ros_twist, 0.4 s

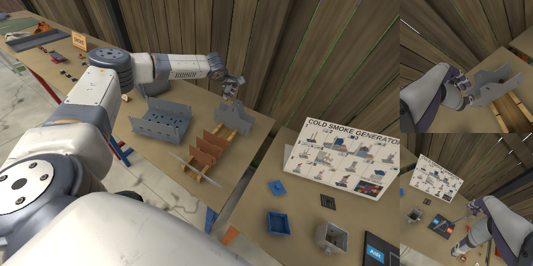R 363 -468 507, 0 0 -100, 100 0 0, 96, tips 15 -12 123, 21 106 124, 4 106 125, -13 107 122, -28 104 102. L 712 267 241, 6 0 -100, -99 11 -6, 19, tips 15 -30 124, 21 -63 125, 4 -63 125, -13 -64 122, -28 -66 109. Head 33 50. Camera 115 41 719, 54 35 -77, 54 -84 0

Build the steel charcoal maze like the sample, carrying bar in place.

right_twist: {linear: {x: 0.000, y: 0.000, z: 0.000}, angular: {x: 0.00, y: 0.00, z: 0.00}}
right_gripper: {position: 0.096}
right_thumb: {thumb_x: 0.000, thumb_y: 0.000, thumb_z: 0.000}
right_index: {index_x: 0.000, index_y: 0.000, index_z: 0.000}
right_middle: {middle_x: 0.000, middle_y: 0.000, middle_z: 0.000}
right_ring: {ring_x: 0.000, ring_y: 0.000, ring_z: 0.000}
right_little: {little_x: 0.000, little_y: 0.000, little_z: 0.000}
left_twist: {linear: {x: 0.016, y: -0.065, z: -0.124}, angular: {x: -0.01, y: 0.02, z: -0.03}}
left_gripper: {position: 0.019}
left_thumb: {thumb_x: 0.000, thumb_y: 0.000, thumb_z: 0.000}
left_index: {index_x: 0.000, index_y: 0.000, index_z: 0.000}
left_middle: {middle_x: 0.000, middle_y: 0.000, middle_z: 0.000}
left_ring: {ring_x: 0.000, ring_y: 0.000, ring_z: 0.000}
left_little: {little_x: 0.000, little_y: 0.000, little_z: 0.000}
head: {pan: 0.00, tilt: 0.00}
